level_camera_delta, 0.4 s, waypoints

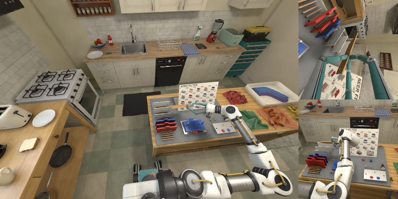R 330 728 477, -77 47 44, -6 -73 68, 0, tips 0 -8 199, 5 4 199, -4 4 199. Base. Camera 992, -1 79 61, 100 1 0

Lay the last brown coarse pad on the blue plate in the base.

R598550419557500508507t500513495i485490493m514489493 B500500500
